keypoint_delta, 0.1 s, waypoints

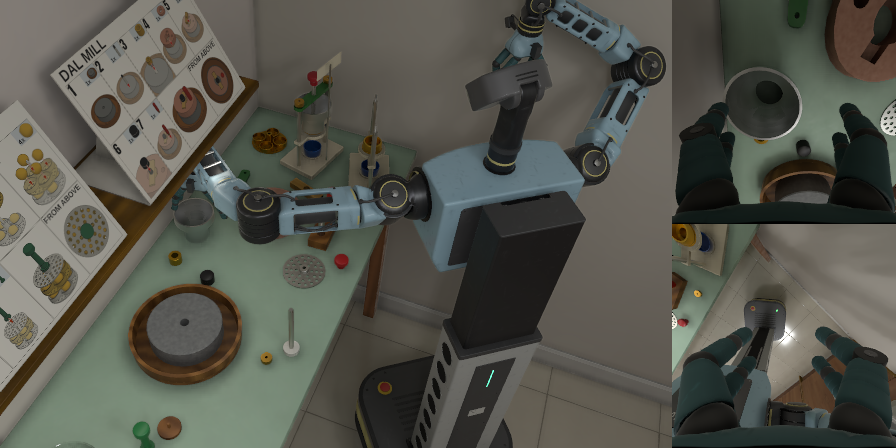R 485 965 1393, -1 100 0, 93 0 36, 65, tips 19 -41 131, 19 41 131, -19 40 131, -19 -41 131. L -290 1260 1213, 2 100 0, 98 -2 -20, 112, tips 19 66 131, 19 -66 131, -19 -66 131, -19 66 131. Base. Camera 1386, 3 73 68, 100 -4 0

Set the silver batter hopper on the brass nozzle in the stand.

R501500500495500497504500501t500500500i500500500m500500500r500501500 L475498511489503497499497499t500500500i500500500m500500500 B500500500
